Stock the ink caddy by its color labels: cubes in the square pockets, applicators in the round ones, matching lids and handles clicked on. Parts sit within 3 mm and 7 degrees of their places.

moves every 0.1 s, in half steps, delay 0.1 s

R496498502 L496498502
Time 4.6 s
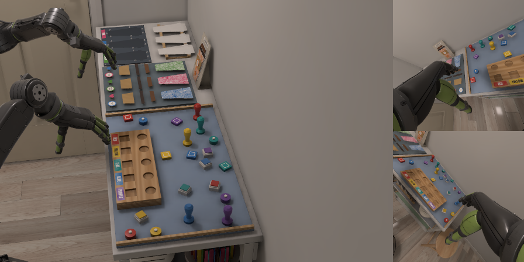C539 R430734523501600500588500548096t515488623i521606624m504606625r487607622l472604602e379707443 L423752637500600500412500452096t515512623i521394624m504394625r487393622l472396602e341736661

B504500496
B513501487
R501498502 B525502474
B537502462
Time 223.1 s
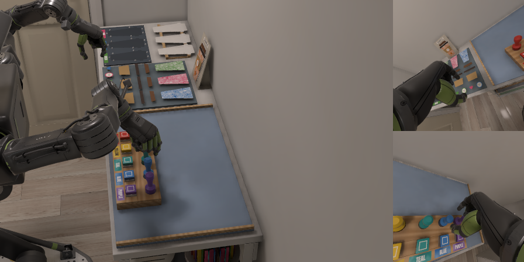C539 R467780569503600501594497465026t514518624i515576625m506544574r490540566l478539559e443713503 L415759674501600499404500471027t515482624i515424626m506456574r490460566l478461559e330745699

R488494532500484504500
R483496545501478506500e501494528
R479500557501472506500
R477500567500468509500
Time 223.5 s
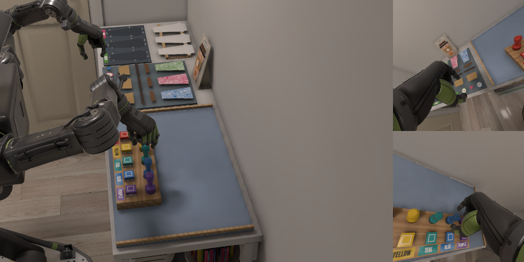C539 R464779578499600501598501478026t514518624i515576625m506544574r490540566l478539559e443713507 L415759674501600499404500471027t515482624i515424626m506456574r490460566l478461559e330745699

R474504570500466509500
R474504570501466508500
R477506562501468508500
R481506552501474508500
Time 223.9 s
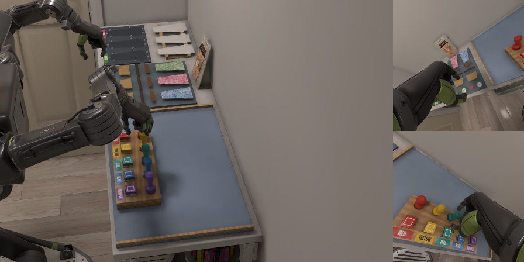C539 R458780595492600499599508506026t514518624i515576625m506544574r490540566l478539559e444715519 L415760674501600499404500471027t515482624i515424626m506456574r490460566l478461559e330745699

R487506534501482506500
R491506519501490502500
R495502509503494501500
R499500503
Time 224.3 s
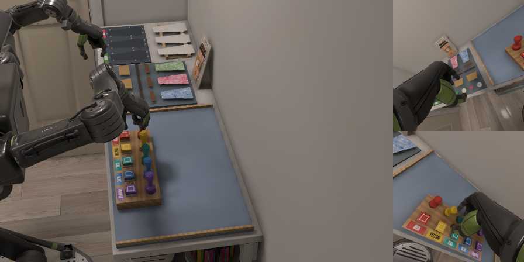C539 R456782601489599498598511516026t514518624i515576625m506544574r490540566l479539559e444717522 L415760674501600499404500471027t515482624i515424626m506456574r490460566l478461559e330745699

R499500498500500500500
hold
hold
hold
R502502499
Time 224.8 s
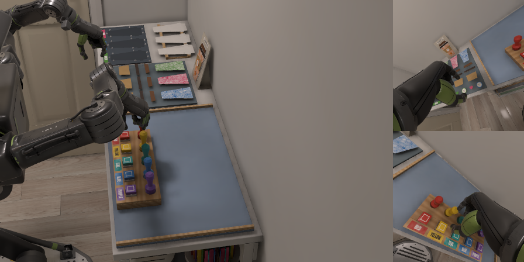C539 R456782601489599498598511516026t514518624i515576625m506544574r490540566l478539559e445717522 L415759674501600499404500471027t515482624i515424626m506456574r490460566l478461559e330745699

R502508499
R500512500
R499512498
R499514498
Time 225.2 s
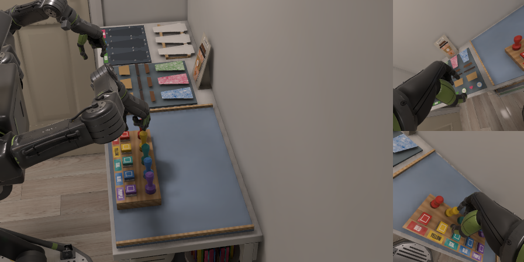C539 R456784602489599498598511516026t514518624i515576625m506544574r490540566l478539559e445718523 L415759674501600499404500471027t515482624i515424626m506456574r490460566l478461559e330745699

R497522497
R494530496
R494538496
R493542494
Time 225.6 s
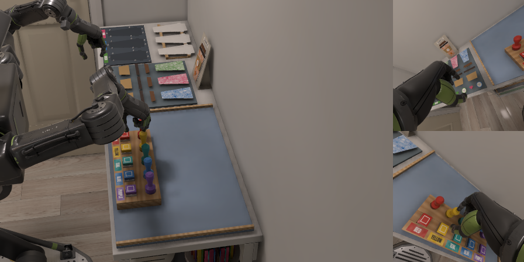C539 R456785602492600500598508516025t514518624i515573624m506544574r490540566l478539559e445719523 L415759674501600499404501471027t515482624i515424626m506456574r490460566l478461559e330745699

R493544494i500504502
R492544492495500509500i500506502
R490544493i500507503
Ri500508503
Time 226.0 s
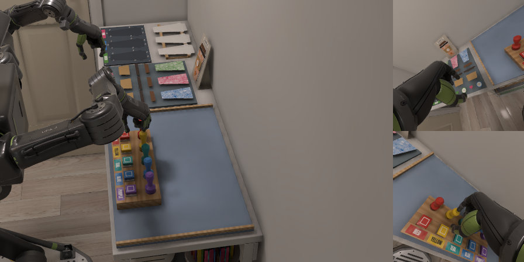C539 R457785602494600501599505516024t514518624i515571623m506544574r490540566l478539559e445719523 L414759674501600499404501471027t515482624i515424626m506456574r490460566l478461559e330745699

Ri500509503
R492540492i500509503
R493516494i500510503
R495490493i500510503
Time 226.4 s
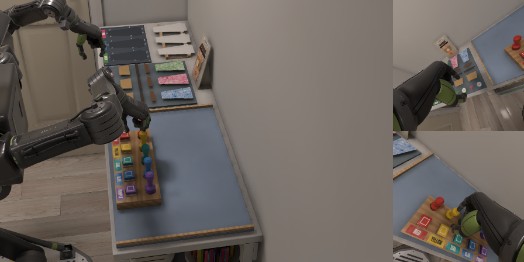C539 R456785602494600501599505516025t515518624i515573625m506544574r490540566l478539559e445719523 L414759674501600499404501471027t515482624i515424626m506456574r490460566l478461559e330745699

R500476496i500508502
R501466497i500502500
R498460496i500495499
R498460496i500493498
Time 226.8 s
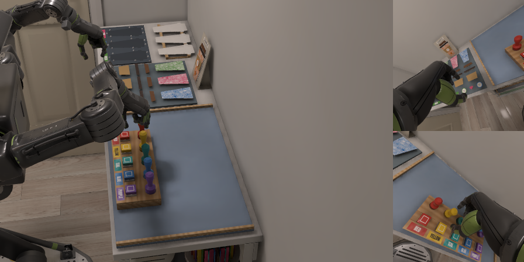C539 R456780602490599498598510516029t515518624i515581627m506544574r490540566l479539559e444717523 L415760674501600499404500471027t515482624i515424626m506456574r490460566l478461559e330745699

R499470498
R499482498
R499490498
hold
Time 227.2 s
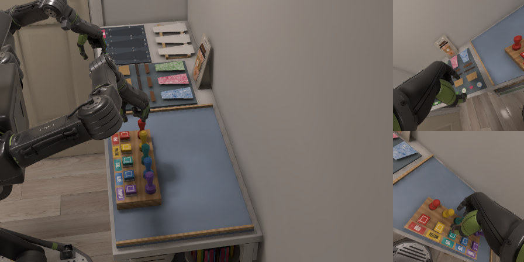C539 R456774602490599498598511516026t514518624i515575625m506544574r490540566l479539559e443714522 L415759674501600499404500471027t515482624i515424626m506456574r490460566l478461559e330745699

hold
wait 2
R498494486t501487500i500513500
R496488471t501481500i500519500
R492484451501502497500
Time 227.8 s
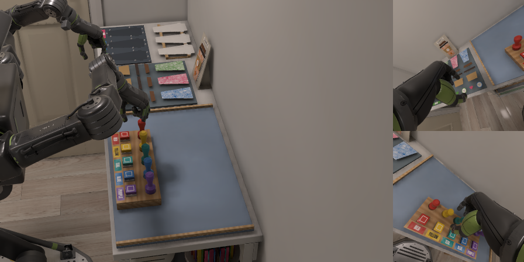C539 R456774601490599498598511516030t515516624i515578626m506544574r490540566l479539559e443713521 L415760674501600499404500471027t515482624i515424626m506456574r490460566l478461559e330745699

R490482432500504496500
R488480413500504496500e487480425
R487478401500506496500
R486478395
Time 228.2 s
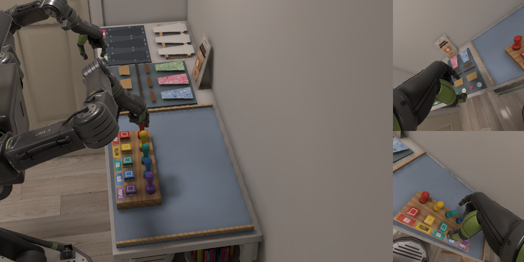C539 R454770587492600499599508514054t516499624i515594625m506544574r490540566l479539559e442710508 L415760674501600499404500471027t515482624i515424626m506456574r490460566l478461559e330745699

R486478395499504498500
R487478396500506496500
R487480396500506496500
R487480396498506496500e448508401
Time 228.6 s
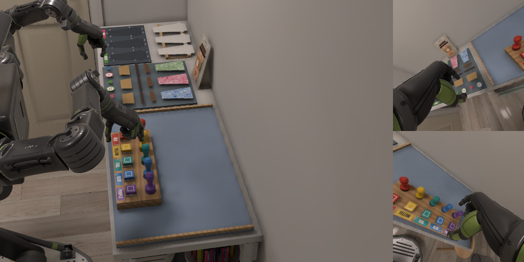C539 R452766564495600500599505509055t515499624i515594625m506544574r490540566l479539559e436710485 L415759674501600499404500471027t515482624i515424626m506456574r490460566l478461559e330745699

R485482395498506496500e440514402
R485482395498506496500e433526403
R488482398500504496500e429540407
R490484408500504496500e430542421
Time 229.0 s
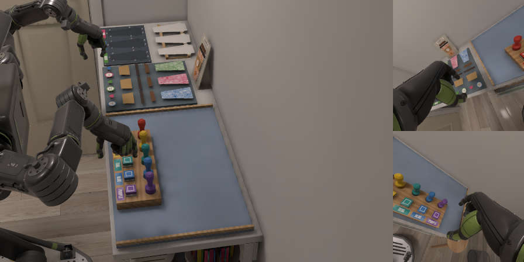C539 R449762541499600500600501505055t515499624i515594625m506544574r490540566l479539559e423714463 L415759674501600499404500471027t515482624i515424626m506456574r490460566l478461559e330745699

R490488422499504498500e438540438
R493494444e454532459
R497500464499502498500
R499502483
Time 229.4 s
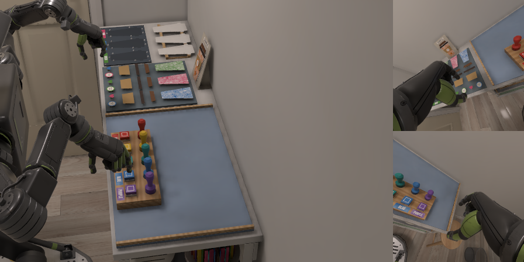C539 R446759524501600501600499503055t515499624i515594625m506544574r490540566l479539559e409723448 L415759674501600499404500471027t515482624i515424626m506456574r490460566l478461559e330745699

hold
hold
hold
R502498499
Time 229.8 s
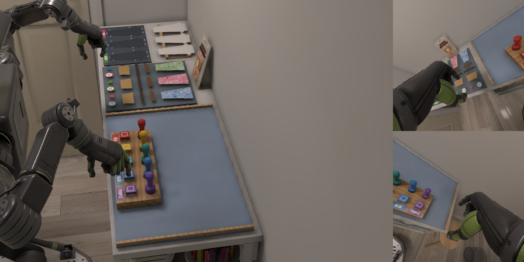C539 R446760522502600501600498502055t515499624i515594625m506544574r490540566l479539559e407724447 L415759674501600499404500471027t515482624i515424626m506456574r490460566l478461559e330745699

hold
hold
hold
hold
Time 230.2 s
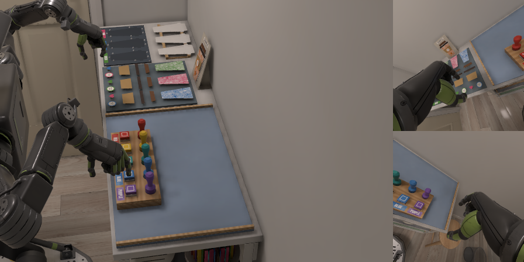C539 R446760522502600500600498502055t515499624i515594625m506544574r490540566l479539559e407724447 L415759674501600499404500471027t515482624i515424626m506456574r490460566l478461559e330745699

hold
hold
hold
hold
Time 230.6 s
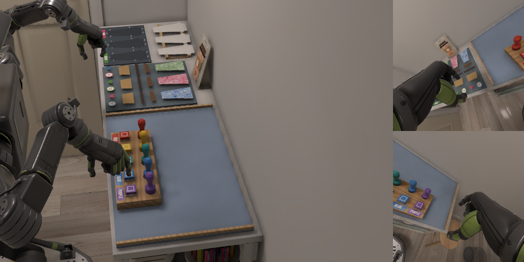C539 R446759522502600500600498502055t515499624i515594625m506544574r490540566l479539559e407724447 L415759674501600499404500471027t515482624i515424626m506456574r490460566l478461559e330745699

done
